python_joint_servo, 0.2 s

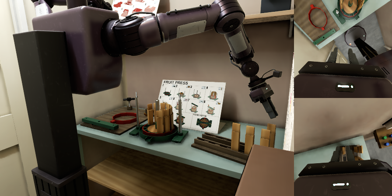R joints 111 54 -146 69 -71 -2 -155, 478 -611 204, -10 -49 -87, -98 20 0, 20. L joints 158 39 -115 128 -76 53 135, 332 135 479, 0 0 -100, -63 -78 0, 34. Torso joints 854. Base. Camera -471 -637 495, 80 55 -23, 55 -83 -5
right.servo_j([1.938, 0.945, -2.542, 1.202, -1.231, -0.043, -2.707])
right.gripper.move(0.020)
left.servo_j([2.760, 0.677, -1.999, 2.227, -1.324, 0.925, 2.358])
left.gripper.move(0.034)
torso.move(0.854)
base.move(0.000, 0.000, 0.000)

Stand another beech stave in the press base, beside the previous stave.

right.servo_j([1.842, 0.936, -2.475, 1.152, -1.213, -0.062, -2.715])
left.servo_j([2.756, 0.670, -2.006, 2.214, -1.325, 0.923, 2.346])
torso.move(0.853)
